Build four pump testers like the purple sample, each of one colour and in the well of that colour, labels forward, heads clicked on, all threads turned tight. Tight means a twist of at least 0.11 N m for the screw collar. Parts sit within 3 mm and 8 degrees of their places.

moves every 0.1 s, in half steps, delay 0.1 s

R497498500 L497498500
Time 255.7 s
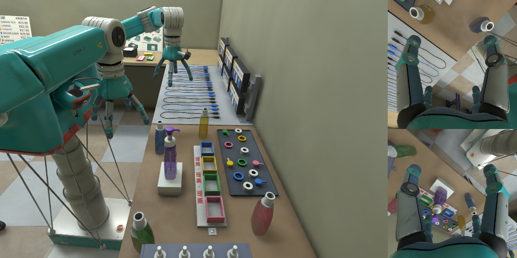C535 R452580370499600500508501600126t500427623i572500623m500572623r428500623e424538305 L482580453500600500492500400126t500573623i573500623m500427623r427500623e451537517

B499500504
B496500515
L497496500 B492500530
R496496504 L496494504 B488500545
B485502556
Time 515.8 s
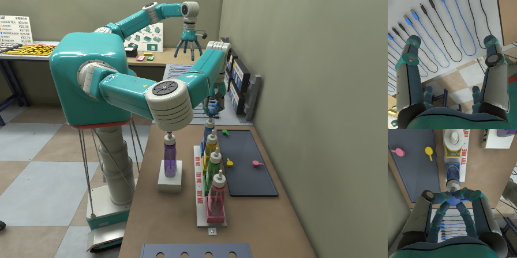C535 R520600417499600500428500569017t500489621i514500622m500519622r484500622e489559354 L496580536499600500530500405126t500573623i573500623m500427623r427500623e443537584

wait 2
Rt500517489i474500483m500472483r526500483
Rt500501500i499500500m500499500r501500500
Rt500499500i501500500m500501500r499500500
Rt500498500i502500500m500502500r498500500
Rt500497499i502500499m500503499r498500499
Rt500491500i508500500m500507500r493500500
Rt500489501i509500500m500508500r491500500
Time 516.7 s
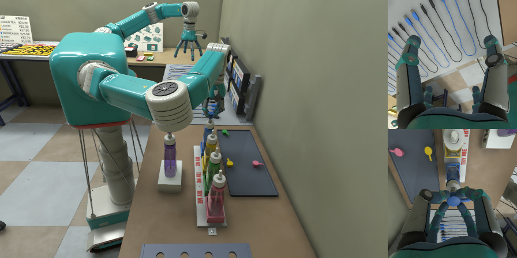C535 R520600417499600500428500569028t500483621i519500622m500524622r480500622e489559354 L496580536499600500530500405126t500573623i573500623m500427623r427500623e443537584

Rm500504501r494500501
Ri504500501m500500501
hold
Rm500498500
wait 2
Re499484501
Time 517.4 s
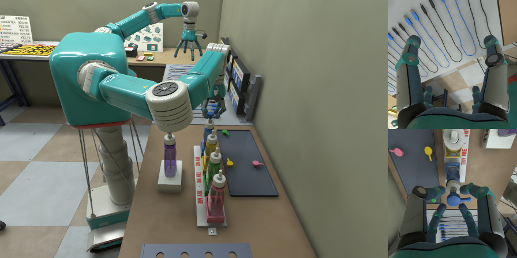C535 R520600417499600500428500569039t500474623i527500623m500526623r474500623e489559354 L496580536499600500530500405126t500573623i573500623m500427623r427500623e443537584

Re494468500
Re492466497
Re492466500
Re492466500
Re491464502
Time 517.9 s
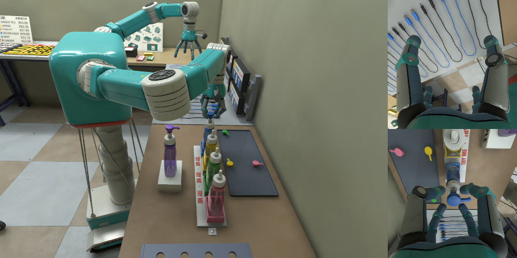C535 R520600417499600500428500569039t500474623i527500623m500526623r474500623e487550354 L496580536499600500530501405126t500573623i573500623m500427623r427500623e443537584

Re493466504
Re493470504
Re493470504
Re493468507
R499496499
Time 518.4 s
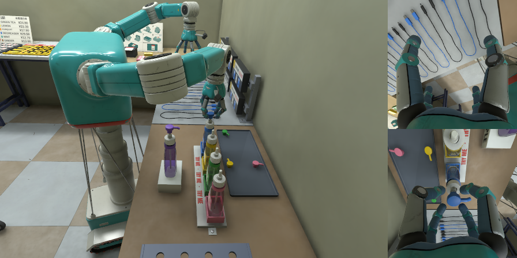C535 R520600418499600500428499569039t500474623i527500623m500526623r474500623e485541355 L496580536499600500530500405126t500573623i573500623m500427623r427500623e443537584

hold
hold
R500476503i499500500m500499500
R502456509499502499500
R517462531500516500500
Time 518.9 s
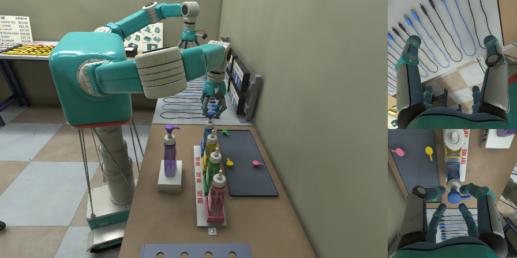C535 R521596418499600500428500570038t500474623i526500623m500526623r474500623e485539356 L496580536499600500530500405126t500573623i573500623m500427623r427500623e443537584

R533480554500530500500
R543504571500540500500
R547530579500548500500e552506577
R545558576500552500500e549518577
R542578570501554499500e543528574
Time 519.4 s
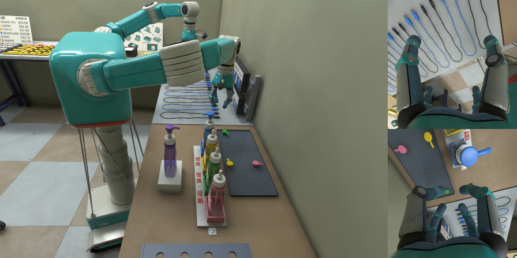C535 R532601437499600500460500592038t500474623i526500623m500526623r474500623e498541374 L496580536499600500530500405126t500573623i573500623m500427623r427500623e443537584

R537592564501556499500
R534598558501556499500
R532600552501554499500
R528596545500552500500
R520574533500540500500
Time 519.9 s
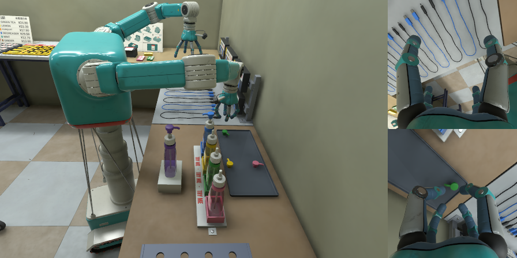C535 R542628452498600500511500599038t500474623i526500623m500526623r474500623e507555393 L496580536499600500530500405126t500573623i573500623m500427623r427500623e443537584

R512550522500528497500
R505522512500514497500
R500504503
hold
hold
hold
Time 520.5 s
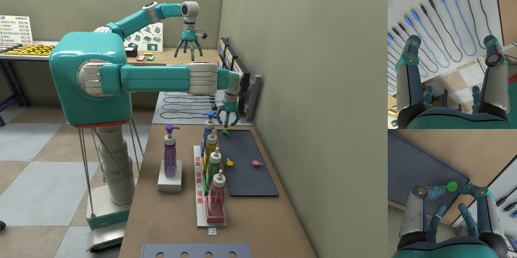C535 R544635455499600500524500597038t500474623i526500623m500526623r474500623e508559397 L496580536499600500530500405126t500573623i573500623m500427623r427500623e443537584

R496516498e501504501
R494534497e501512504
R494538497
R499532499
R499530499
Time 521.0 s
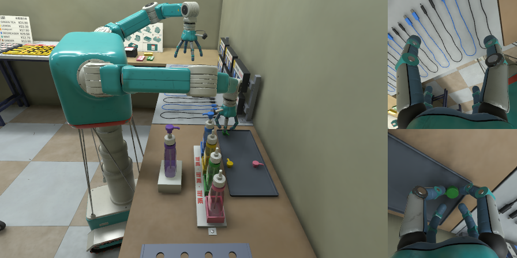C535 R544643455499600500524500597038t500474623i526500623m500526623r474500623e508563398 L496580536499600500530500405126t500573623i573500623m500427623r427500623e443537584

R497526500
R497512500
R499502499
hold
hold
Rt500503501i496500500m500495500r504500500
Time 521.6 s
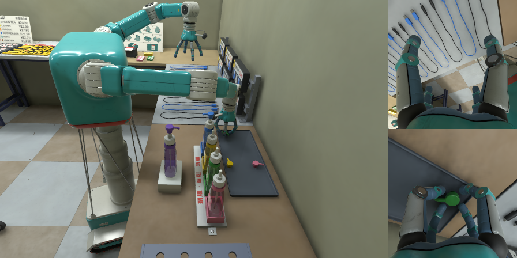C535 R544647455499600500524500597038t500474623i526500623m500526623r474500623e508565398 L496580536499600500530500405126t500573623i573500623m500427623r427500623e443537584

Rt500504501i495500500r505500500
Rt500504500i495500500m500494500
Rt500506500i495500500m500494500r505500500
Rt500506500i495500500m500494500r505500500
Rt500505500i495500500m500494500r505500500
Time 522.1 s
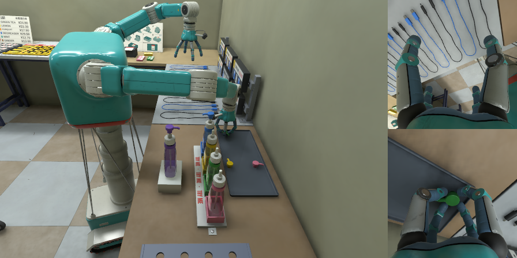C535 R544647455499600500524500597024t500481623i519500623m500518624r480500623e508565398 L496580536499600500530500405126t500573623i573500623m500427623r427500623e443537584

Rt500501500i495500500m500499500r505500500
Rt500502499i498500499m500497499r501500500
Rt500513494i483500491m500481490r516500492
Rt500524486i469500478m500467477r531500479
R499492499500502500500t500530478i461500467m500460465r538500467
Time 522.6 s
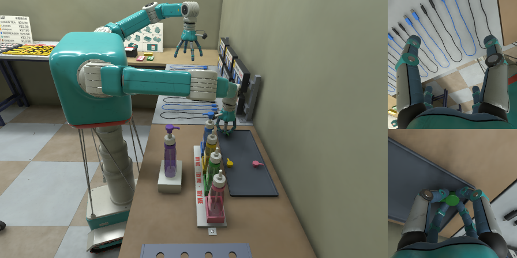C535 R544647455499600500524500597019t500483623i516500623m500516623r484500623e508565398 L496580536499600500530500405126t500573623i573500623m500427623r427500623e443537584

R497466494500508500500
R496434487500518500500i463500469m500461466r537500469
R491406470500540500500t500528480e489442458
R486390455501558501500e481428444
R483384445501566501500e476426441
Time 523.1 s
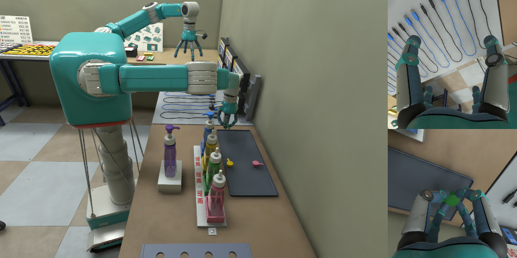C535 R542628449499600500550500586018t500484623i516500622m500516623r484500622e506553390 L496580536499600500530500405126t500573623i573500623m500427623r427500623e443537584

R483388443500566500500
R483392437500566500500
R483394434500566500500
R480402431500562500500
R479414430501558501500
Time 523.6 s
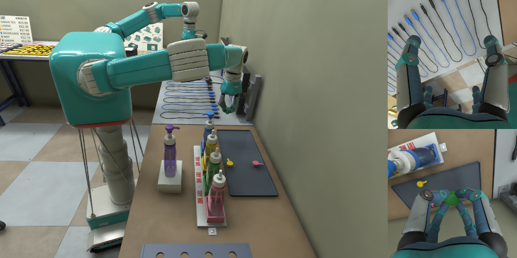C535 R537600431500600501591500541018t500484623i516500622m500516623r484500622e496538373 L496580536499600500530500405126t500573623i573500623m500427623r427500623e443537584

R477438418500558503500e452472438
R473462403499560501500e445482431
R470480387499564501500e436498421
R467490378500566500500e430512418
R466496377500566500500e426518422
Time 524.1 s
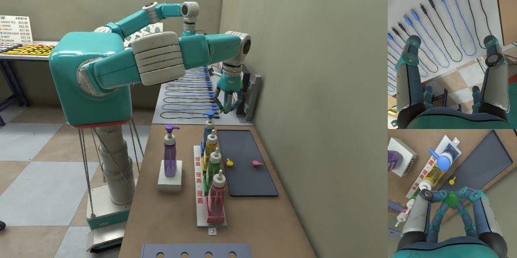C535 R530590404499600501599501484018t500484623i516500622m500516623r484500622e479535353 L496580536499600500530500405126t500573623i573500623m500427623r427500623e443537584

R467498378500566500500e424518431
R467498381499564501500
R468496388499560501500
R476496414499546501500
R485496446500530500500
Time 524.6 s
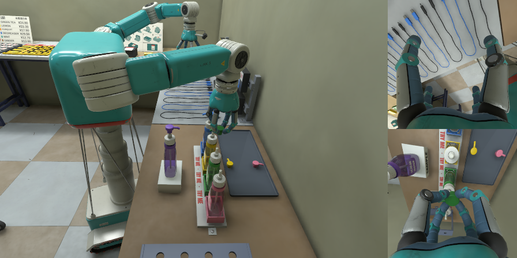C535 R522590375499600501575501434018t500484623i516500622m500516623r484500622e460541338 L496580536499600500530500405126t500573623i573500623m500427623r427500623e443537584

R493498474500514500500
R496498493
hold
hold
R500518500t500531476i460500463m500458460r539500464
R501536499t500532474i458500459m500457456r541500460
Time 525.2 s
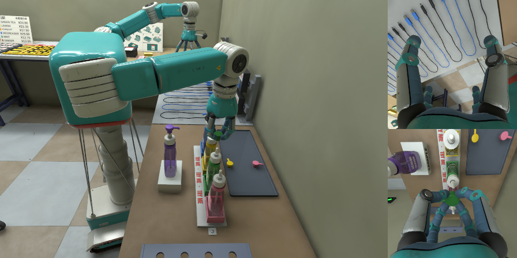C535 R521591371499600501571501429018t500484623i516500622m500516623r484500622e458542336 L496580536499600500530500405126t500573623i573500623m500427623r427500623e443537584

R500536500t500533473i458500458m500457455r541500459
R499528501
R499522501
R499520499500502500500
R499524499
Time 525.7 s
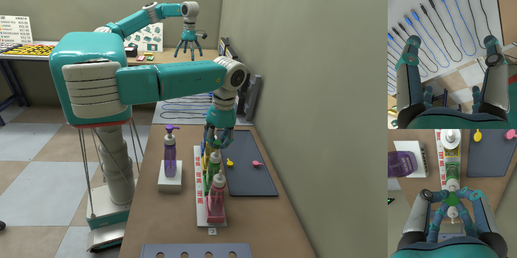C535 R521599372500600501571501429018t500484622i516500622m500515622r484500622e458542336 L496580537499600500530500405126t500573623i573500623m500427623r427500623e443537584

R499532499m500457457
R499538496
R499544496
R499544496
R500540494m500458461r541500461
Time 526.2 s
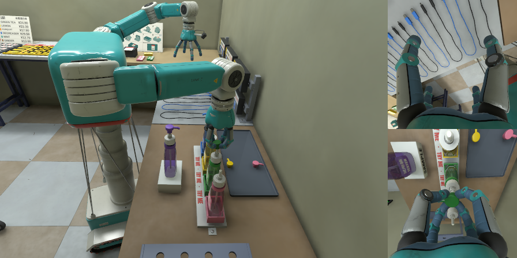C535 R521599372502600501570499429018t500484623i515500621m500515620r484500621e458542336 L495580537500600500530500405126t500573623i573500623m500427623r427500623e443537584

R500530494500500506500
R499520493
R499510493
R499502496
R499498496
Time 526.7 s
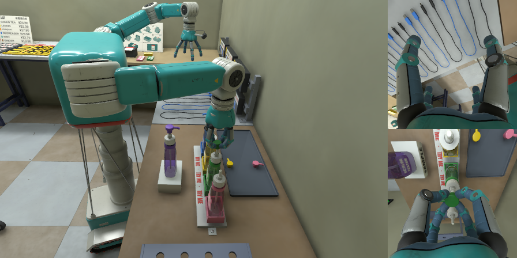C535 R521599372500600500570500429018t500484623i515500622m500515621r484500621e458542336 L496580537499600500530500405126t500573623i573500623m500427623r427500623e443537584

R499496499
R499496499m500457458
hold
hold
hold
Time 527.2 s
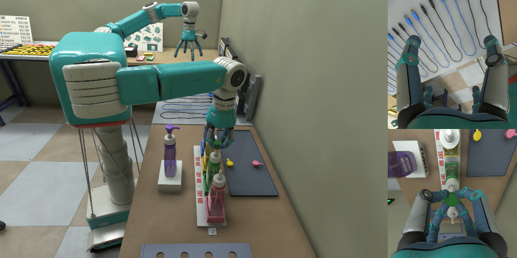C535 R521599371499600501570501429018t500484623i515500622m500515621r484500621e458542336 L496580536499600500530500405126t500573623i573500623m500427623r427500623e443537584

R497480500t500532474i459500460m500458459r541500462
R497462500t500531476i460500463m500459462r539500465
R500458500t500530477i461500465m500459464r539500467
R500462500t500530478i461500466m500460465r538500468
R500476500t500529478
